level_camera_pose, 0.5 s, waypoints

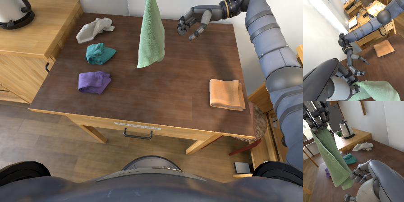R 127 365 476, -59 53 -61, -71 0 70, 36, tips 15 21 124, 21 72 125, 4 72 125, -12 73 122, -27 75 110. L 0 210 473, 0 100 0, -99 0 -13, 0, tips 16 -40 125, 23 -52 126, 4 -49 124, -12 -47 122, -27 -49 109. Base. Head 0 62. Camera 1348, 0 88 47, 100 0 0
R532591369441553439429500570036t500500500i500500500m500500500r500500500l500500500 L500553368500600500401500487000t500500500i500500500m500500500r500500500l500500500 B500500500 E500500

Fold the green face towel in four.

R524588370434537434429500571036m500501500r500501500 L500552368500600500400500499000t504464481i496522490m501508496l500499500
